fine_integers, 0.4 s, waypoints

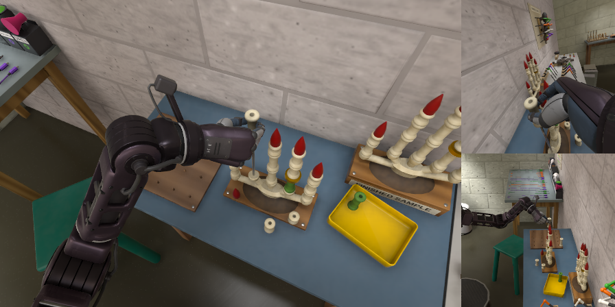R 555 -481 284, 71 -41 -57, -50 -87 0, 5, tips 13 26 104, 13 50 105, 6 38 53, -8 35 47, -18 35 42. Base. Camera 270 -460 672, 51 4 -86, -6 -100 -8
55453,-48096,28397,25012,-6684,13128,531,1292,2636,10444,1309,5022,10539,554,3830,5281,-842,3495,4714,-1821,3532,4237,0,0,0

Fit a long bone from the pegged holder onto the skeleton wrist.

55402,-48103,18308,25012,-6672,13128,0,1398,3796,10088,1513,3793,10121,551,3829,5269,-853,3512,4709,-1789,3534,4219,-4,-12,0
